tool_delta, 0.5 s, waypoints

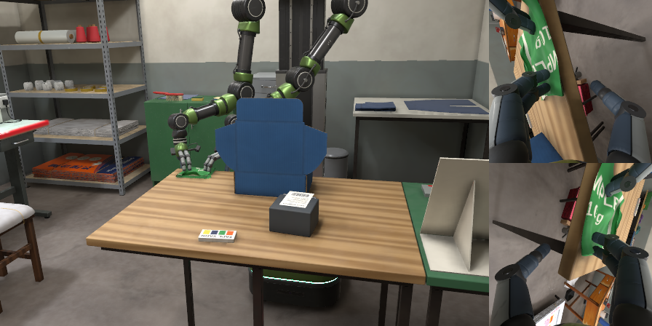R -261 560 1685, 23 64 -73, 19 -77 -61, 62, tips 0 -40 145, 12 39 147, -12 39 147. L -144 559 1653, -56 64 -53, 47 77 43, 61, tips 0 40 145, 12 -39 146, -12 -39 147. Base. Camera 1344, -1 30 96, 100 2 0

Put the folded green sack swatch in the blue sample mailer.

R502497498500500500495t500504500i500498500m500499500 L502503498500500500495t500496500i500502500m500502500 B500500500
